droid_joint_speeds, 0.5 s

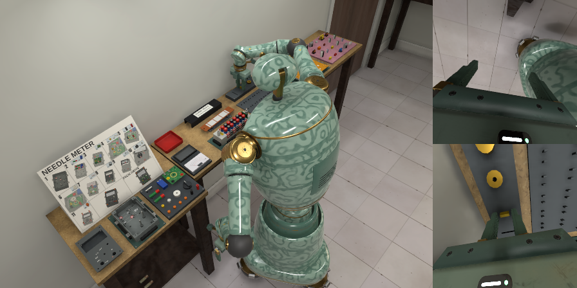R joints 113 46 -108 83 -111 94 -82, 593 -306 835, -1 -1 -100, -100 1 1, 28. L joints -39 41 -13 112 30 -58 48, 109 341 497, 0 0 -100, 1 -100 0, 110. Torso joints 200. Base. Camera -459 844 1983, 53 -46 -71, -71 -70 -7

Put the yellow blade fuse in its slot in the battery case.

[0.11, 0.01, 0.00, 0.02, 0.01, 0.11, -0.05, 1.00, 0.00, 0.00, 0.00, 0.00, 0.00, 0.00, 0.00, 0.00, 0.000, 0.000, 0.000, 0.000]
